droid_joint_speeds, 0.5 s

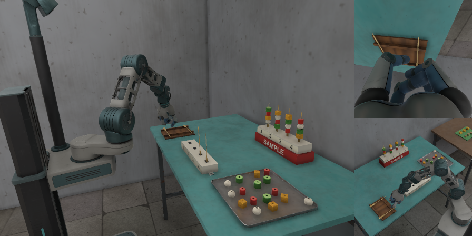R joints 36 -74 29 103 -10 22 -84, 557 261 100, 24 40 -89, -63 75 17, 30, tips 0 -24 158, -13 0 134, 0 24 158, 23 0 98. Torso joints 572. Base. Camera 51 -1088 574, 37 88 -29, 91 -40 -6

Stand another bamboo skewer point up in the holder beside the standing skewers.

[-0.26, 0.29, 0.31, -0.50, -0.33, 0.30, -0.95, 0.82, 0.000, 0.000, 0.000, 0.000, 0.000, 0.000, 0.000, 0.000, 0.000, 0.000, 0.000, 0.000, 0.000, 0.000, 0.000, 0.000]
